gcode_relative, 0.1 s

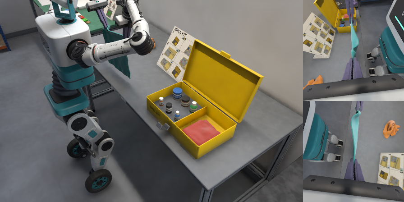R 348 -111 330, 0 31 -95, 100 -1 0, 3. L 342 132 327, 6 -61 -79, -100 -9 0, 4. Base. Camera -256 -1285 994, 42 63 -65, 83 -56 -1

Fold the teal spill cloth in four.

T1 G91 G1 X-1.8 Y-0.7 Z1.6 A-0.9 B-0.1 C0.5 S1.3
T2 G91 G1 X-0.9 Y0.0 Z-3.4 A0.1 B0.0 C-1.3 S0.0
